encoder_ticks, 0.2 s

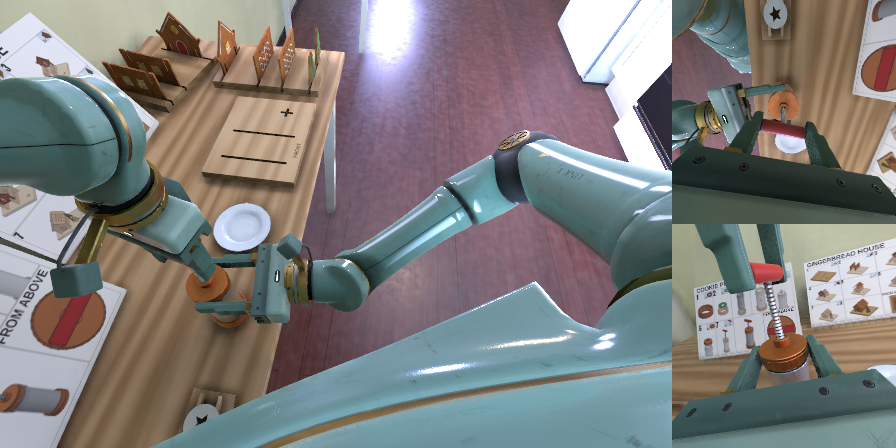R joints 59 28 -114 106 -73 -40 -36, 341 84 128, 35 94 -3, 94 -35 1, 60. L joints 102 29 -104 123 120 -94 77, 340 88 216, -1 1 -100, 69 73 0, 57. Torso joints 426. Base. Camera 102 -26 589, 49 -20 -85, -37 -93 0
2719,2365,746,3255,1216,1593,1640,60,3213,2380,867,3446,3416,981,2927,57,426,0,0,2048

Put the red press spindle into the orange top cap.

2719,2365,746,3255,1215,1594,1641,50,3171,2386,902,3444,3408,935,2658,47,426,0,0,2048
